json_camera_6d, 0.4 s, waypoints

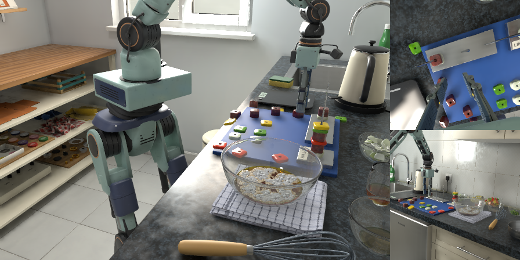R 343 -86 1078, 1 91 41, -41 37 -83, 48. Base. Camera 442, 0 -91 -41
{"arm": {"position": [0.343, -0.086, 1.078], "rotation": [0.912, 0.162, -0.377, -0.410, 0.372, -0.833], "gripper": 0.048}, "base": [0.000, 0.000, 0.000]}

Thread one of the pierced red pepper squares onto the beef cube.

{"arm": {"position": [0.235, -0.046, 0.982], "rotation": [0.846, 0.219, -0.485, -0.532, 0.349, -0.771], "gripper": 0.048}, "base": [0.000, 0.000, 0.000]}
